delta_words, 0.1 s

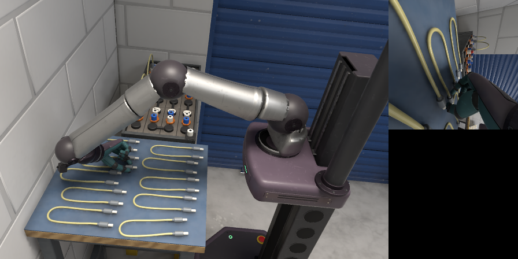R -156 779 785, 71 71 0, 0 0 100, 11, tips 15 29 124, 15 65 125, 6 44 74, -10 40 66, -21 39 60. Base. Camera 792, 5 61 79, 100 -9 0

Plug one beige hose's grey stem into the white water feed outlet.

R right 0 close 2t500503500i499498500m500500499r500500500l500499500
